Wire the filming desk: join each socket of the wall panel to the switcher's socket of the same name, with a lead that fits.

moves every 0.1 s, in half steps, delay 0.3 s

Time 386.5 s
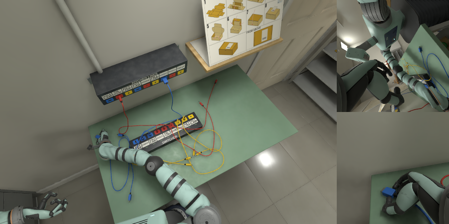C563 R383750338431571515521500598013t515521591i514557592m505537562e478704285 L388684255537550578409500542021t513484590i514437592m506463563e358675161

Ri501495500
Ri501495500
Ri500495500
hold
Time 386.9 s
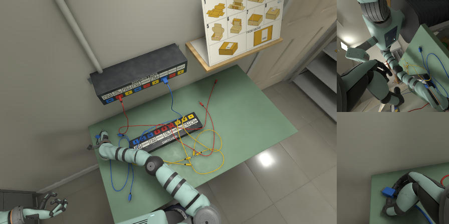C563 R383750338431571515521500598013t514518591i515551592m506537562e478704285 L388684255537550578409500542021t513484590i514437592m506463563e358675161

Rt501511497i502491495m500500499
Rt502521491i504484487m500500497
Rt503528486i505479481
Rt503528484i505476479
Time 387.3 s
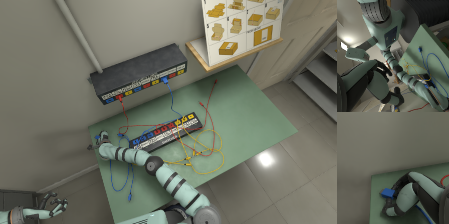C563 R383750338431571515521500598011t514519591i515548592m506537562e478704285 L388684255537550578409500542021t513484590i514437592m506463563e358675161

Rt504527484m500500497
Rt504527483i506474478
Rt504528482
hold
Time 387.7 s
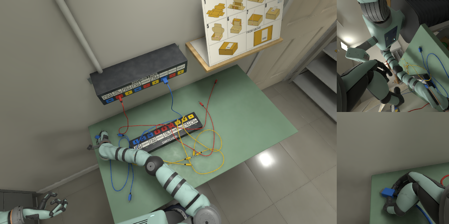C563 R383750338431571515521500598008t514522592i515549593m505537560e478704285 L388684254537550578409500542021t513484590i514437592m506463563e358675161

R504496498t503528481i507473476m500500497
hold
hold
hold
